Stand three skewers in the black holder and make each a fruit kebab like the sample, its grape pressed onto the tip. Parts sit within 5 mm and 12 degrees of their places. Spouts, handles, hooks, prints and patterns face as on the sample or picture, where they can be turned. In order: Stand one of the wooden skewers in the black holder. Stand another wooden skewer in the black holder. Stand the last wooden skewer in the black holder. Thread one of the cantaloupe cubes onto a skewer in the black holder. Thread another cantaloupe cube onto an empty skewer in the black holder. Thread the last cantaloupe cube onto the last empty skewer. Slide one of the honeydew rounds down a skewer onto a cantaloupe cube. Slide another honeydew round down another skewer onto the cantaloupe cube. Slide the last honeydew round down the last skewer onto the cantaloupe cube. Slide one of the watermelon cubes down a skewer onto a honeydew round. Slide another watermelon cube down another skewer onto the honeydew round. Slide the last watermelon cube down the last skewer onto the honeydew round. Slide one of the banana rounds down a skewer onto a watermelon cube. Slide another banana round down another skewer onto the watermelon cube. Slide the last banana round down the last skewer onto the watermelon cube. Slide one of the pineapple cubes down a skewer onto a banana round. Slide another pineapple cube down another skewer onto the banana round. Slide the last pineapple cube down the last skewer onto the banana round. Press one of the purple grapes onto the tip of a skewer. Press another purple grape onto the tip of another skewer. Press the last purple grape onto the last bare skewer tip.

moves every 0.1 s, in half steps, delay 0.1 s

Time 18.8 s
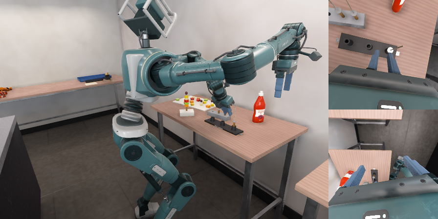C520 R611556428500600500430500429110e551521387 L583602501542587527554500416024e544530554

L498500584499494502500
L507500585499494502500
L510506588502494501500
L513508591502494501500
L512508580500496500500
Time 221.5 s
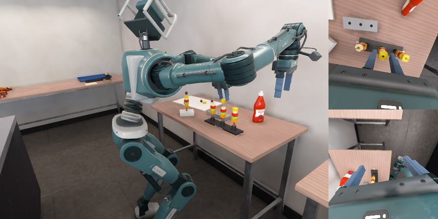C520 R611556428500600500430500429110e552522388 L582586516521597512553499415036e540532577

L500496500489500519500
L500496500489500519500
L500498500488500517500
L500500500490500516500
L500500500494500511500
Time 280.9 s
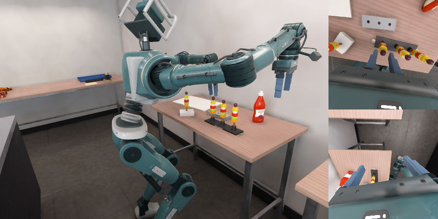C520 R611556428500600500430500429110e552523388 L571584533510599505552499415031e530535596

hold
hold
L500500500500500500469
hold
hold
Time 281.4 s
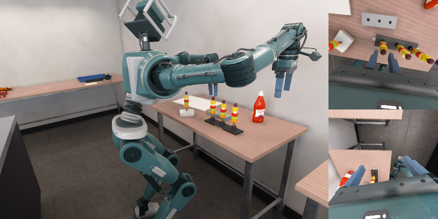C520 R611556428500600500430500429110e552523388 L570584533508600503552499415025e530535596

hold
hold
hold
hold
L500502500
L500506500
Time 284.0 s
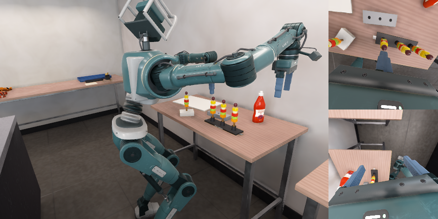C520 R611556428500600500430500429110e552523388 L567580531508600503552499415000e530534596

L447478471500500500540
L453484475502500501540
L472490484499500502540
L488494492499500502540
L494498498
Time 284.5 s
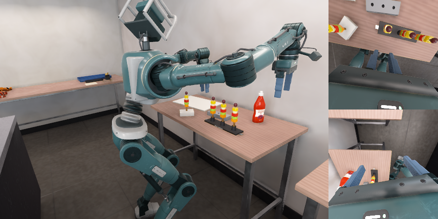C520 R611556428500600500430500429110e552523388 L556575524508600503552499415034e532531594

L498500499500500500500
L500500500
hold
hold
hold
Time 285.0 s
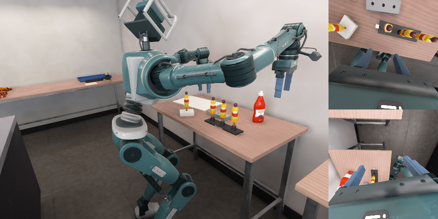C520 R611556428499600500430500429110e552523388 L555575524507600504552499415060e532531594

hold
hold
hold
hold
hold
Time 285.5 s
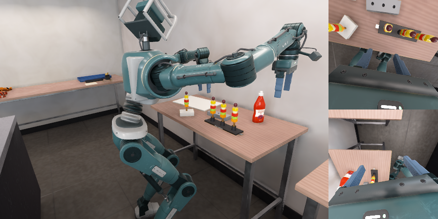C520 R611556428500600500430500429110e552523388 L555575524507600504552499415060e532531594

done
